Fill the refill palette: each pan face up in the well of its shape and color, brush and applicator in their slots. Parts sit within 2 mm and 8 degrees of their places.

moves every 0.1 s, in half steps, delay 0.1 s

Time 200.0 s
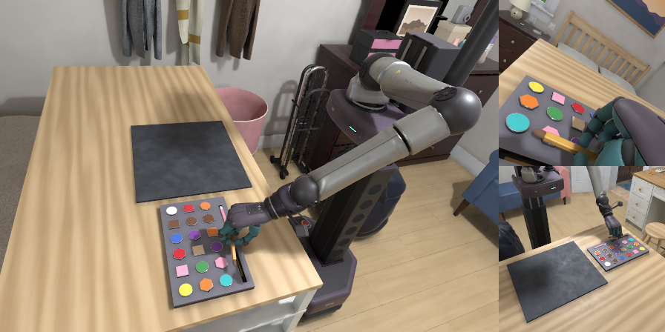C540 R511665362469594485407467485000t517535606i519554609m507545565r490542558l478541553e615565388

R515506483503478504500
R507502494
hold
hold
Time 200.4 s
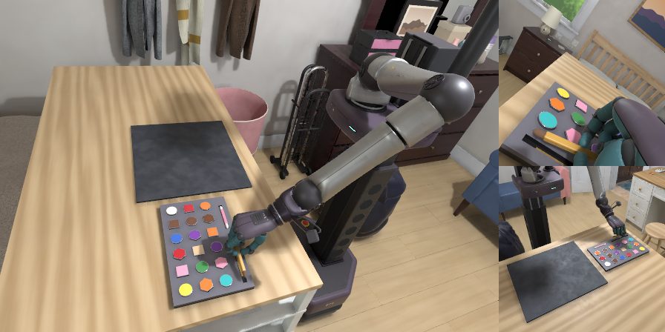C540 R514667357469594483411465470000t517535606i519554609m507545565r490542558l478541553e609561389

hold
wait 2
R501496504
hold
hold
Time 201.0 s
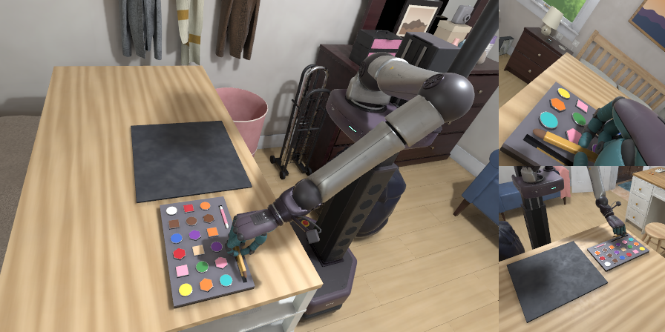C540 R514666357469594483411465470000t517535606i519554609m507545565r490542558l478541553e609561389

hold
R500506502
R503514504500502500500
R503516504
R503514504
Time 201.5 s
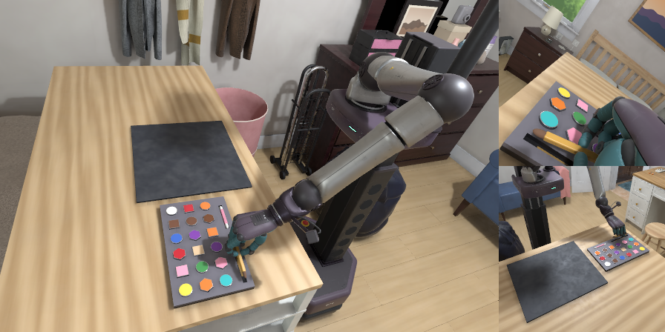C540 R514667357469594483411465470000t517535606i519554609m507545565r490542558l478541553e609561389

R504508501
R506506501500500498500
R504506499502502487500
R500508500503504475500
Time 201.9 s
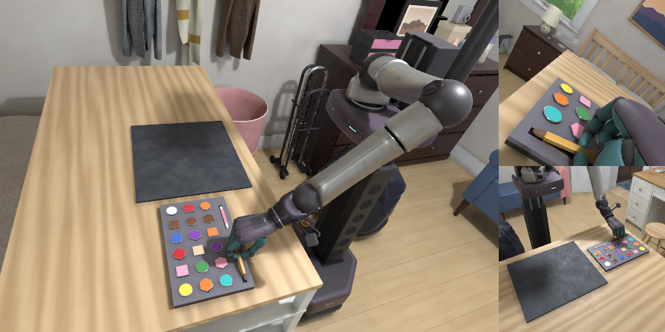C540 R515670357469594484411466471000t517535606i519554609m507545565r490542558l478541553e610564388

R496508499503506467500
R496510501501508465500
hold
R500502502500502488500t500503499i501495496
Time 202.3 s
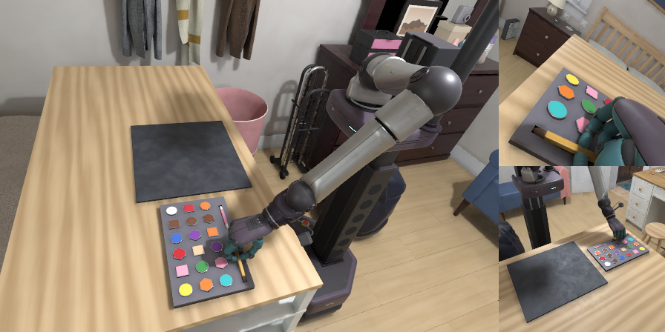C540 R515672356485598486405481473000t518535606i519554609m507545565r490542558l478541553e600558391

R502500502
hold
hold
Rt500502500i500497499
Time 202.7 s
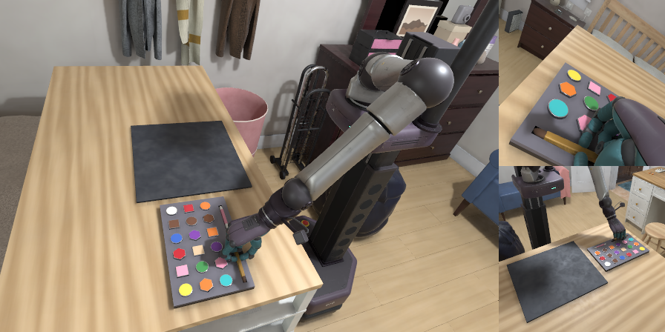C540 R515672356490598486404486474000t517535606i519555608m507545565r490542558l478541553e597556392

R502498502502502500500t501500500i500499500
Rt500498500i500502500
R502496502502500502500t500495501i500504499
R501486504t499489500i498513499m500499502r500500502l500500502
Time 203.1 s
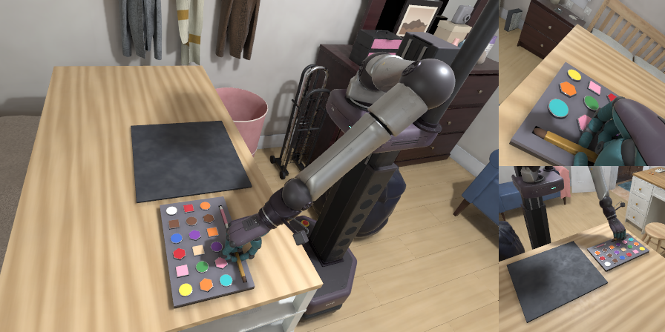C540 R515672356490599487404487475001t517534606i519556609m507545565r490542558l478541553e598556392

R503472505502500502500t498477503i497523500m500499505r500499504
R512448518504500497500t496477508i497522506m500499507l501498503
R525426532507500494500t498488506i498514506m499500506r500500504l501498504
R537416550509500492500t499498503m499500504l500500502
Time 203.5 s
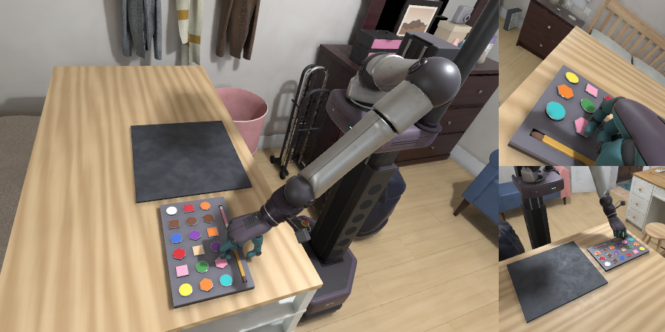C540 R515670356490599488404487474028t516516609i516574609m507544568r490541561l478541554e600553392

R547418558511502492500i500501501r500500502l500500502
R556422566510502490500m500500501r500500502l500500502
R560424572512500489500t501501500
R563424577510500490500r500499501
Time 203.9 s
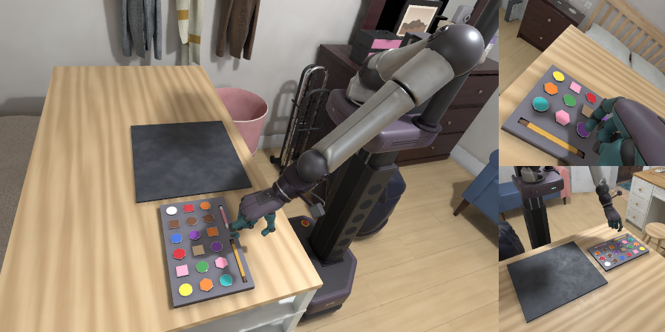C540 R523654366495600494404493474038t514510614i515583614m506544574r490541564l478540558e607538398

R563430577511500492500r500499501
R547452558
hold
R508494511
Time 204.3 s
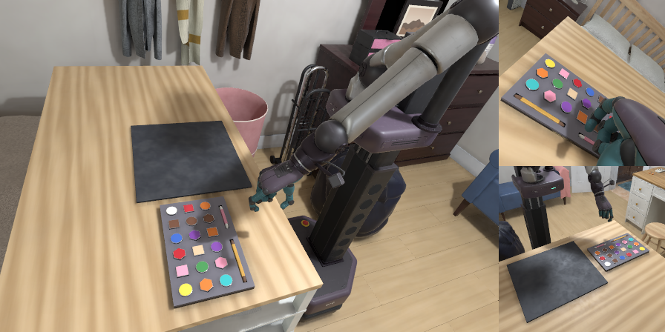C540 R534643378499600499403499474038t515511614i515583614m506544574r490540566l478540559e615525407

hold
hold
hold
hold
